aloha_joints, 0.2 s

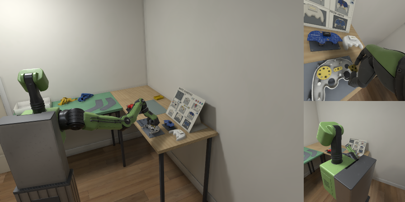R joints 39 51 53 -104 88, 420 -675 66, 0 0 -100, -57 -82 0, 13, tips 17 26 106, 18 64 107, 7 44 70, -10 41 62. Torso joints 657. Base. Camera -1021 -427 892, 91 -15 -38, -18 -98 -4
[0.679, 0.882, 0.928, -1.809, 1.533, 0.13, 0.017, 0.026, 0.106, 0.018, 0.064, 0.107, 0.007, 0.044, 0.070, -0.010, 0.041, 0.062, 0.657, 0.000, 0.000, 0.000]

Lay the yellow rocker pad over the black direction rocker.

[0.679, 0.874, 0.911, -1.797, 1.558, 0.12, 0.017, 0.026, 0.106, 0.017, 0.063, 0.107, 0.007, 0.044, 0.070, -0.010, 0.041, 0.063, 0.657, 0.000, 0.000, 0.000]
